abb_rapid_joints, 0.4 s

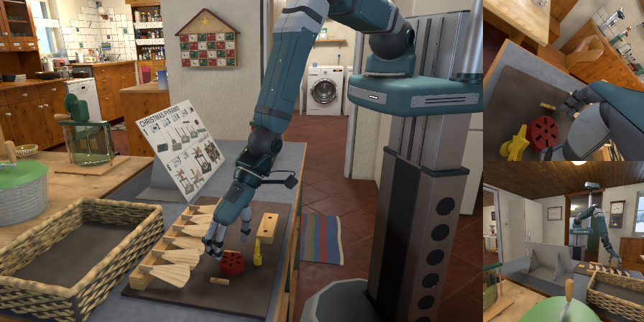R joints -30 65 94 -15 -8, 572 312 67, 5 -7 -100, 80 60 -1, 66, tips 15 6 124, 21 88 126, 4 87 125. Torso joints 800. Base. Camera 630 925 479, -13 -93 -34, -99 15 -3
MoveAbsJ [-30.4,65.0,93.6,-15.5,-8.4], vmax, fine, tool0;
g_MoveTo 66.4;
Set_thumb [15.0,6.1,124.3];
Set_index [21.5,87.6,125.7];
Set_middle [4.2,87.3,124.9];
Set_torso [799.6];
Set_base [0.0,0.0,0.0];

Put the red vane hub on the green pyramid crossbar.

MoveAbsJ [-31.0,65.5,93.2,-15.9,-8.0], vmax, fine, tool0;
Set_thumb [15.0,5.8,124.3];
Set_index [21.4,87.8,125.7];
Set_middle [4.2,87.5,124.9];
Set_base [0.1,0.0,0.0];
